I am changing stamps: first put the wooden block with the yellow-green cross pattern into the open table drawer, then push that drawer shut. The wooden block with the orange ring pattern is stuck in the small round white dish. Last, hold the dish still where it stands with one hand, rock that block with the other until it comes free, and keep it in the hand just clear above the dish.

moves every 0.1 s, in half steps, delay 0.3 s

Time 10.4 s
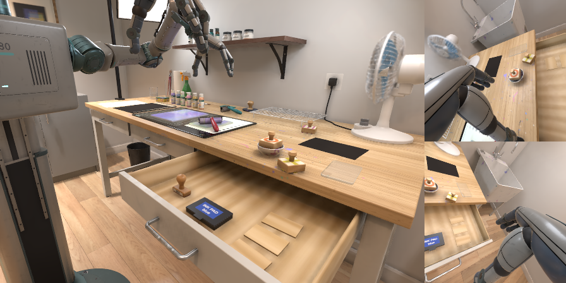C518 R484491349500600500599500486093t515490622i521603619m504605623r487605619l472601598e376438325 L502504442501600500401501514093t515510622i521397619m504395623r487394619l472398598e434489515

hold
Rt507504501i500503499m500501500
Rt534523501i501509496m500510498r500504498
Rt556553489i503523487m500522492r498514493l497504497
Rt553579469i505530479m500532485r497523486l494509493
Rt517588454i504527478m501530481r496529478l491515487
Rt487569459m501520485r497521483l491515485
Rt479538477
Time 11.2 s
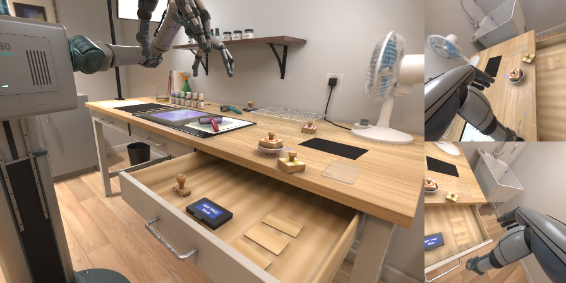C518 R484491349500600500599500486083t559521620i523619612m504620619r487614616l470604597e376438325 L502504442501600500401501514093t515510622i521397619m504395623r487394619l472398598e434489515

Rm500506494r499506493
Rt492504500i501501499m500504496r499503496 Lt500499500i500501500m500501500r500501500l500501500
R494504503502500502500t496502500m500504496 L507500495500498500500t500495500i500504501m500505500r500505500l500503502
R482512505507498505500t497501500 L518498485498496500500
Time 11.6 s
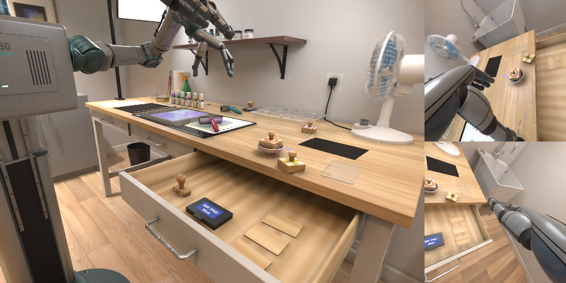C518 R484491349500600500599500486026t561601574i526640593m505645602r483639596l461620582e376438325 L502504442501600500401501514093t515510622i521397619m504395623r487394619l472398598e434489515

R467526509515496508500t501500500 L536496469496494501500t500496500m500505500r500504500
R449538513522496511500t501500500 L556496454494490499500t500498500m500502500r500502500l500502501
R439546515526496514500t499500500 L569496444494486499500
R434550519531494518500t498501500 L574494439492484499500t500499500i500497499
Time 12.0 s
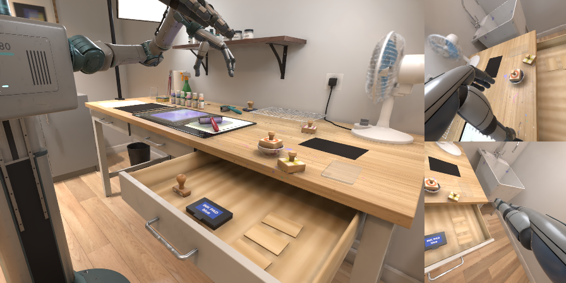C518 R481493350498600504599503487026t556604574i527640593m505650597r482641593l460620581e374439322 L505503440500600498401501512091t515505622i521400620m504399623r487399620l472401600e437484513

R430552522533494518500 L576494437492484499500t500494501i500499500m500502500
R432552520531494518500 L576494439492484497500t500500499i500501501m500501500
R432552520531494518500t501500500e470538458 L576492439492484497500t500501500i500502501m499500500e541464421
R430552522531494518500 L576492439492486497500i500502501m500499500e541476417
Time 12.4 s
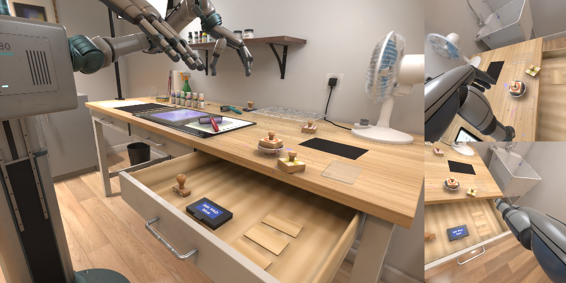C518 R467503355486596524598516493026t556604574i527640592m505650597r482641593l460620581e368446311 L520502427500600493400500502089t515504622i521399620m504401623r488400620l472403601e446468500

R430554522531494518500 L578494436492486497500e538480410
R432554522531494518500 L576494437492484497500e535488404
R432554520531494518500t499501500 L574494439492484497500e532498400
R430554522531494518500 L572494441492486497500e528508397
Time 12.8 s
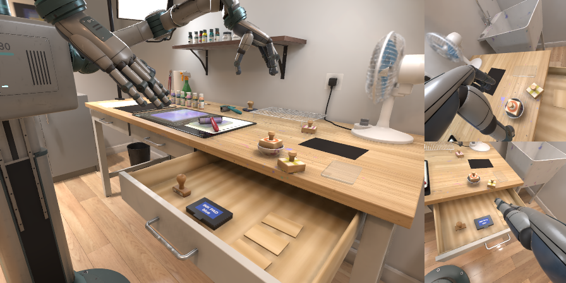C518 R451515361473586544596529502027t557603574i527640592m505650597r482641593l460620581e361455302 L537500414502599488400500491088t515504622i521401620m504401623r488401620l472403601e455461481

R430554522531494516500 L560494453494488499500e519514408
R434552521529494516500 L542496466496490499500
R446542518522496513500 L522498481
R464528513516498510500e480546485
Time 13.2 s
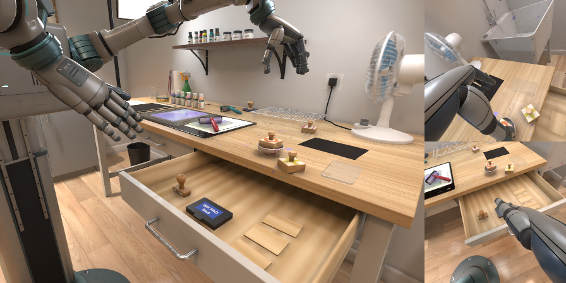C518 R436526366461569561591539514026t556604574i527640592m505650597r482641593l460620581e354467295 L553499400503598482402500480088t515504622i521401621m504401623r488401620l472403601e461463459

R481514507509498505500e491538491 L502500502498500498500
R492506501
hold
hold
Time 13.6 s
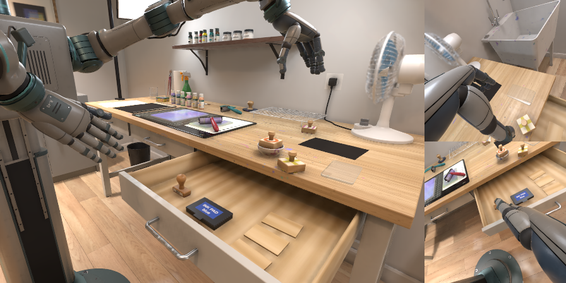C518 R425533370454555569587544523026t556604574i527640592m505650597r482641593l460620581e350476292 L557499397504598481403500477088t515504622i521401621m504401623r488401620l472403601e462464454

hold
R500504500 L500502502
R500512500e502514500 L500512500e500512500
R500526500e500528500 L500526500e500526500
R502536500e500536500 L500538500e500536500
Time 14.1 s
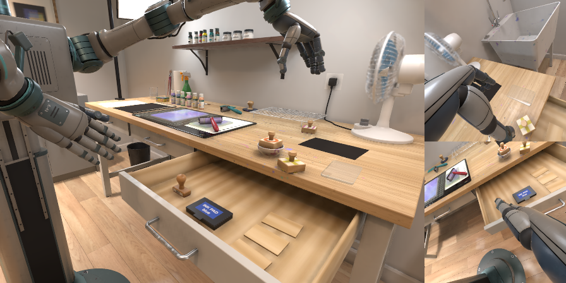C518 R425534370453555569587544524026t556604574i527640592m505650597r482641593l460620581e350476292 L557499397505598480403500477088t515504622i521401621m504401623r488401620l472403601e462464454

R502544500e502542500 L500546500e500540502
R500550500e504544499 L500550500e500544502
R500550500e502544500 L500550500e500544502
R500544500e500542500 L500544500e500542500
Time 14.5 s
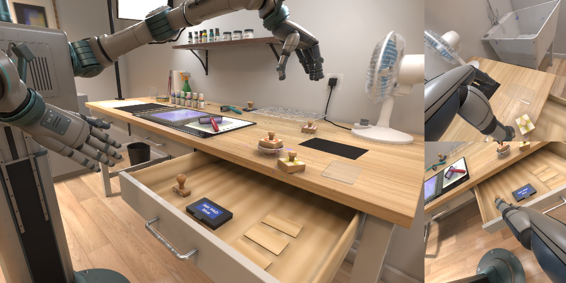C518 R425540370453555569587544524026t556604574i527640592m505650597r482641593l460620581e350484292 L557505397504598480403500477088t515504622i521401621m504401623r488401620l472403601e462471454

R500540500e500542500 L500538500e500542500
R500540500e500542500 L500538500e500542500
R500542500e500542500 L500542500e500542500
R500542500e500540500 L500542500e500540500
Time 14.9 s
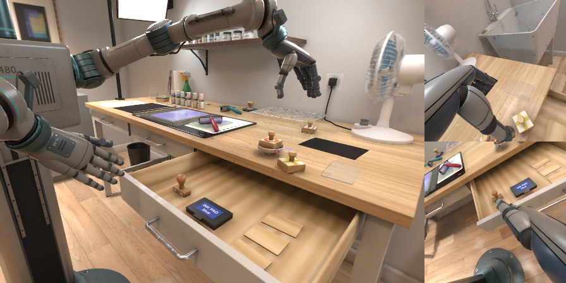C518 R425551370453555569587544524026t556604574i527640592m505650597r482641593l460620581e351493292 L557516397504598480403500477088t515504622i521401621m504401623r488401620l472403601e462481454

R500542500e500540500 L500542500e500540500
R500538500e500540500 L500538500e500540498
R500540500e500542500 L500538500e500542498
R500542500e500544500 L500542500e500544500
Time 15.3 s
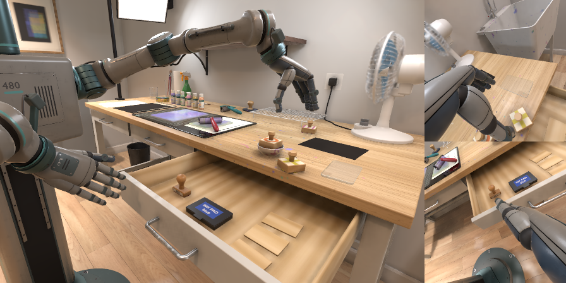C518 R425560370453555569587544524026t556604574i527640592m505650597r482641593l460620581e351503292 L557525397505598480403500477088t515504622i521401621m504401623r488401620l472403601e462490455

R500544500e500544500 L500544500e500544500
R500540500e498542500 L500540500e500542500
R498534500e498540500 L500534500e500542498
R500520500e496530501 L500522500e499532496
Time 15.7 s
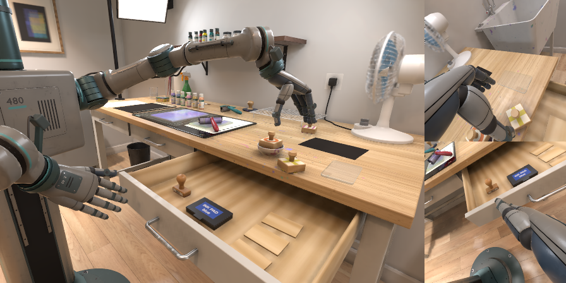C518 R425569370453555569587544524026t556604574i527640592m505650597r482641593l460620581e351512292 L557534397504598480403500477088t515504622i521401621m504401623r488401620l472403601e462499454

R500510500
R500502500
hold
hold
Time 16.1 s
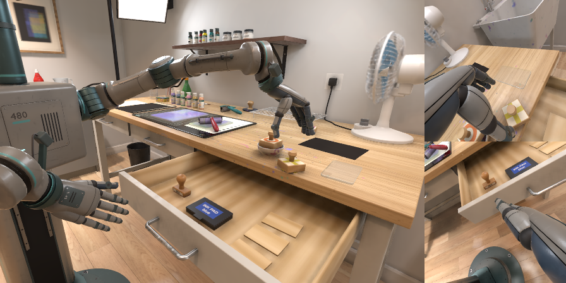C518 R425575370453555569587544524026t556604574i527640592m505650597r482641593l460620581e350518292 L557540397504598480403500477088t515504622i521401621m504401623r488401620l472403601e461506454

hold
L500510498t500496500i500504501m500505500r500504500
L497520494l500501500
L497534492t500496500i500504501m500505500r500504500
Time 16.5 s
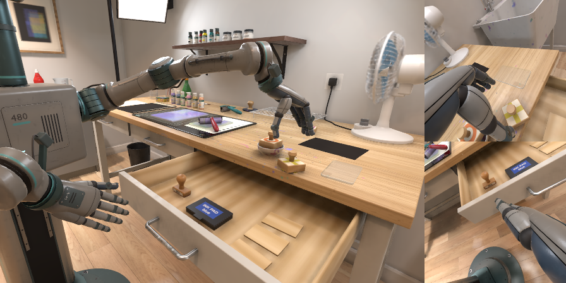C518 R425575370453555569587544524026t556604574i527640592m505650597r482641593l460620581e350518292 L557540397505598480403500477088t515504622i521401621m504401623r488401620l472403601e461506454

L496546488t500496500m500505500r500504500l500500501
L498554486502500500500t500496500i500502501m500505500r500504500l500498499
L500556488t500496500i500502501m500505500r500504500
L501550490t500497500i500498500m500505500r500504500l500502501
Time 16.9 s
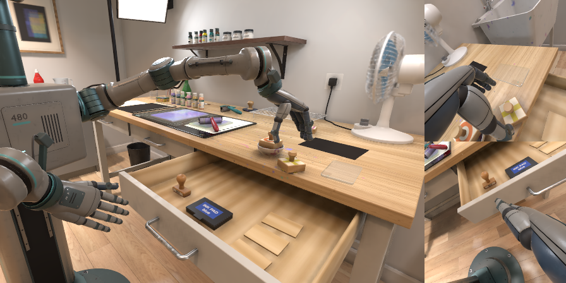C518 R425575370453555569587544524026t556604574i527640592m505650597r482641593l460620581e350518292 L557545396505598480403500477080t515500622i521405622m504406623r488405620l472404601e462507455

L501538494t500497500i500497499m500505500r500504500
L499526496t500497500m500505500r500504500l500503502e506514501
L499516496t500497500m500505500r500504500l500503501
Lt500497500m500505500r500504500l500503501
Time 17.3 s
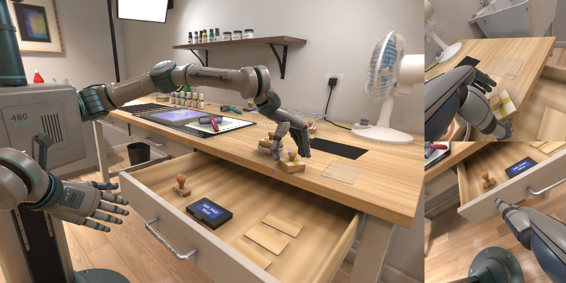C518 R425575370453555569587544524026t556604574i527640592m505650597r482641593l460620581e350518292 L557557393505598481403500477072t515496622i521406622m504412623r488410620l472403601e463510453

L500502498m500505500r500504500
Lt500503500m500505500r500504500l500499500
Lm500505500r500505500
Lm500505500r500505500l500499500
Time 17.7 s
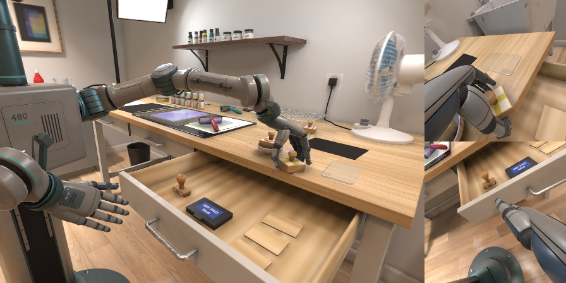C518 R425575370453555569587544524026t556604574i527640592m505650597r482641593l460620581e350518292 L557560393505598481403500477067t515493622i521404621m504418623r488415620l472407602e464511454

Lm500505500r500505500l500502501
Lm500505500r500505500l500504501
Lm500506500r500505500l500504502
Lm500506500r500505500
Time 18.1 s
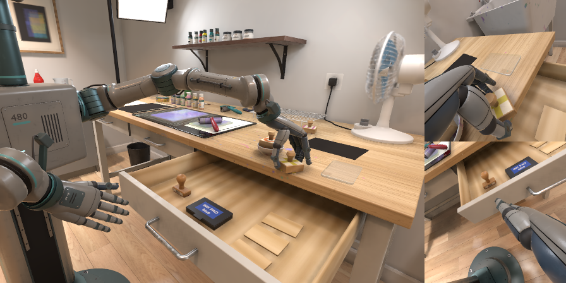C518 R425575370453555569587544524026t556604574i527640592m505650597r482641593l460620581e350518292 L557560392505598481403500477067t515496622i521404621m504423623r488420620l472406602e464511454

Lm500506500r500505500l500499500
Lt500492500i500503501m500502499r500496500l500506502
Lt501477498i500511502m500505498l500510503
Lt502463493i499518502m500509496
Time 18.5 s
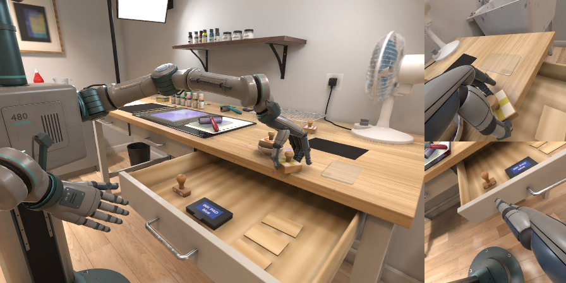C518 R425575370453555569587544524026t556604574i527640592m505650597r482641593l460620581e350518292 L557560392505598481403500477065t515496622i521404621m504429623r488426620l472410604e464511454

Lt501464491i499518501m500514495
Lt500468491i499517500m501524492r500502500l500504501
Lt499469491i500513500m502530491r500505500l500506501
Lr500505500
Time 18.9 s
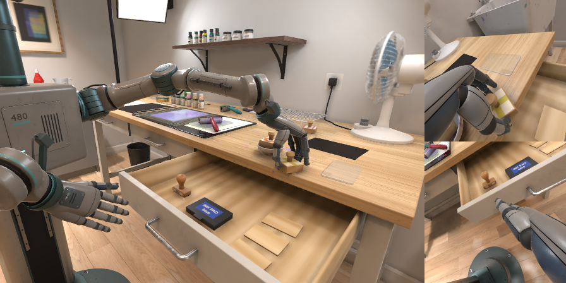C518 R425575370453555569587544524026t556604574i527640592m505650597r482641593l460620581e350518292 L556559392505598481403500477050t518485622i521417623m503423624r488422620l472419607e464511454

Lt499467490
Lm501529490r500506499
hold
hold
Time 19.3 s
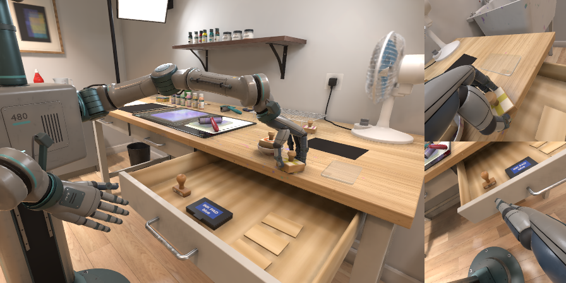C518 R425575370453555569587544524026t556604574i527640592m505650597r482641593l460620581e350518292 L557559393505598481403501477048t517486622i521421624m504424625r488425620l472425608e464511454

hold
Lt498465489
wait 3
L500492500
L500478500
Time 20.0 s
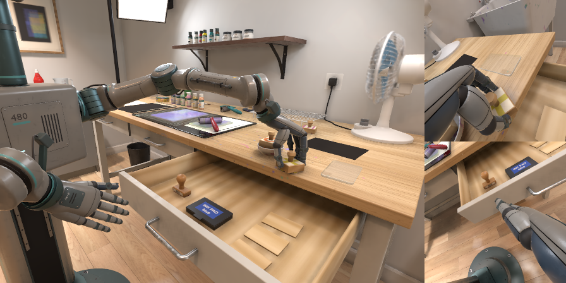C518 R425575370453555569587544524026t556604574i527640592m505650597r482641593l460620581e350518292 L557559393505598481403501477048t517486623i521422624m504425625r488426620l472425608e464511454

L498462500498496500500t497465488
L492456499500490500500
L484464498500480500500
L478480499500470500500
L475492497500466500500
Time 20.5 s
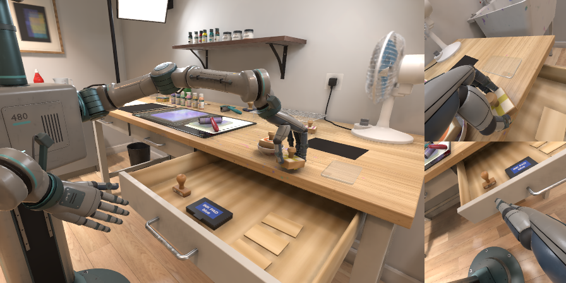C518 R425575370453555569587544524026t556604574i527640592m505650597r482641593l460620581e350518292 L556554392505598481403500475048t517486623i521422624m504425625r487426620l472425608e462508453

L473498498502464500500t496465489m501528489e493488481
L469500496502464500500
L469500496500464500500
L471500496500462500500
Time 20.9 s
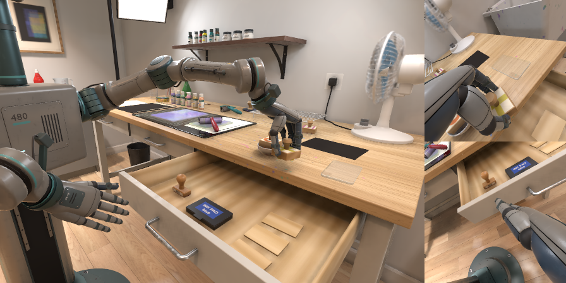C518 R425575370453555569587544524026t556604574i527640592m505650597r482641593l460620581e350518292 L551550392509598482411500454048t517486623i521422624m504425625r487426620l472425608e461504450

L471500496502462502500
L471500496502462502500
L471500496500462500500
L469500498500462500500e493502467
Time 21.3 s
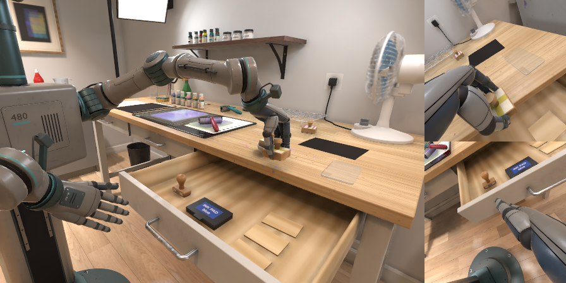C518 R425575370453555569587544524026t556604574i527640592m505650597r482641593l460620581e350518292 L545550391514598485428500431048t516486623i521422624m503425625r487426620l472425608e459501443

L471498496500464502500e493508467
L471500496500464502500e493508465
L471502496502462502500
L471502496502462502500
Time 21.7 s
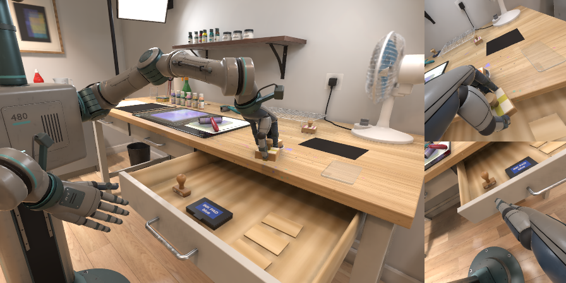C518 R425575370453555569587544524026t556604574i527640592m505650597r482641593l460620581e350518292 L538550391518598490451500413048t516486623i521422624m503425625r487426620l472425608e457501436

L471504496500464502500e479502450
L473512498500468502500e469494442
L477520497500472500500e467498440
L485546496500480500500t496465488m502529488e480512456
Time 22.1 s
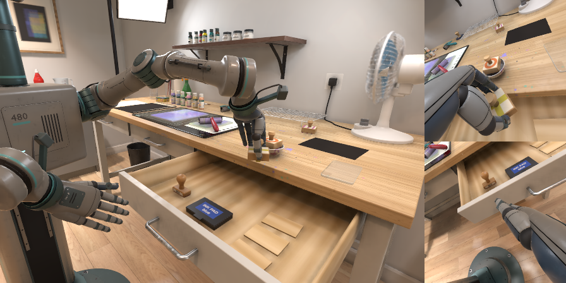C518 R425575370453555569587544524026t556604574i527640592m505650597r482641593l460620581e350518292 L532550390519598496477500403048t516486623i521422624m503425625r487426620l472425608e454502427

L492574499500488500500e492520471
L496596503e497522478
L498600502e503528481
L498596500
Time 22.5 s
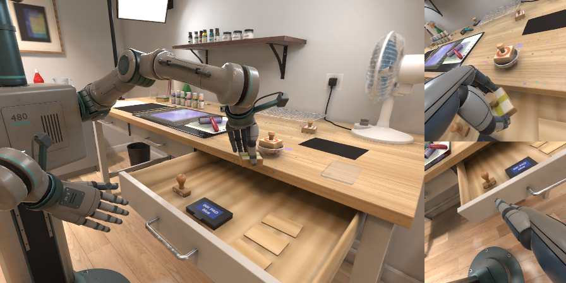C518 R425575370453555569587544524026t556604574i527640592m505650597r482641593l460620581e350518292 L528558390520598499495500400048t515486623i521422624m504425625r487425620l472425608e449504417

L500588500
L500566500
L500542500
L500524500
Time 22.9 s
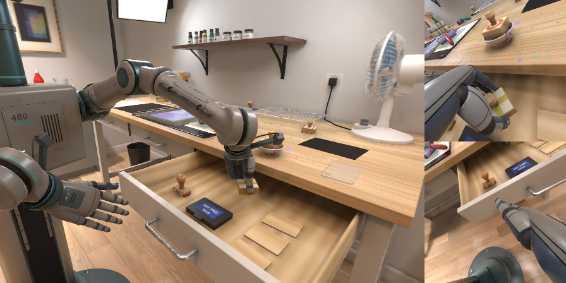C518 R425575370453555569587544524026t556604574i527640592m505650597r482641593l460620581e350518292 L528580390519598499496500400048t514486623i521422624m504425625r487425620l472425608e450511414

L500512500
L500504500
hold
hold
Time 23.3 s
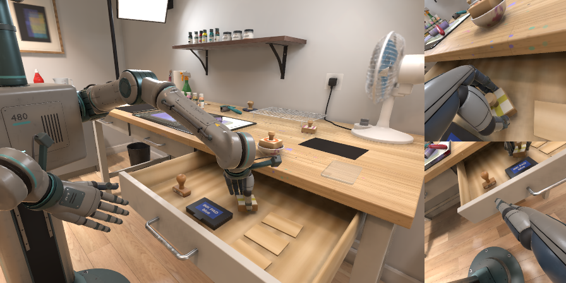C518 R425575370453555569587544524026t556604574i527640592m505650597r482641593l460620581e350518292 L528588390520598499496500400048t514486623i521422624m504425625r487425620l472425608e451515413

Lt498481497i500504500m501516496r500502500
Lt499500500i499500500m499500500r499500500
L500500500t500502500i500498500m500498500r500498500l500498500
L500496500t500503500i500496500m500495500r500496500l500495499
L500488500t500510498i501487498m501486498r501490500l500488497
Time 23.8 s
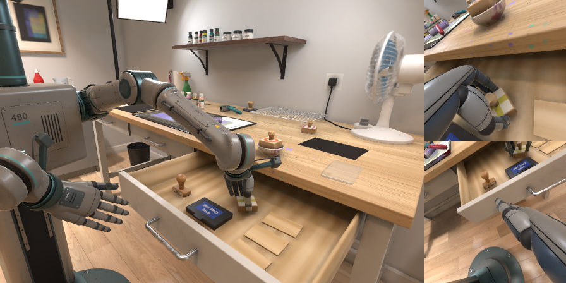C518 R425575370453555569587544524026t556604574i527640592m505650597r482641593l460620581e350518292 L528588390519598499496500400050t514488623i521422624m504424625r487425620l472425608e451515413

L500474500t501519498i501480497m501476497r500482499l500484496
L500454500t501513499i500481496m500482498
R502500502 L500436500500502500500t500505500i500489497m500491499r500489500l500492497
R507500509 L500420500502508502500i500498499m499500500r500494500l500494497
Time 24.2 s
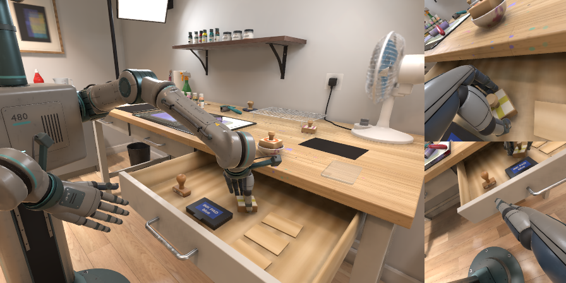C518 R425575370453555569587544524026t556604574i527640592m505650597r482641593l460620581e350518292 L528586390519598499496500400073t515498622i521410623m504410624r488415620l472414605e450513413

R514500516 L502408500502514502500t500498500i500504501e488452516
R523500523 L502404500502516502500e487452520
R531502532500500502500 L500400502502518502500m500501500e482450519
R538502537 L500398500502522502500e480452519
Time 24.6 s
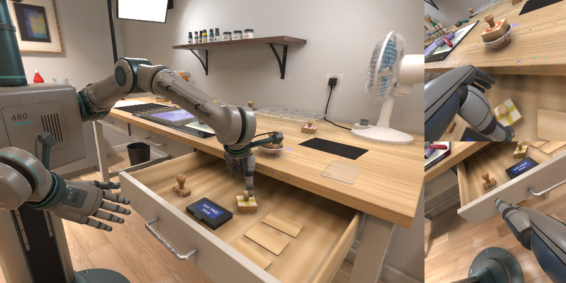C518 R426575371453555569587544524026t556604574i527640592m505650597r482641593l460620581e353518292 L528569390519598499490501400087t515503622i521401620m504402623r487403619l472405602e448504415

R542502542502500498500 L502404502502522502500
R552504551505500493500i502499501e561516514 L507422507502524502500
R561506562507500493500i502499501e567526517 L512444514503528504500
R568508567509500491500i503499500e574532524 L515470522503532504500
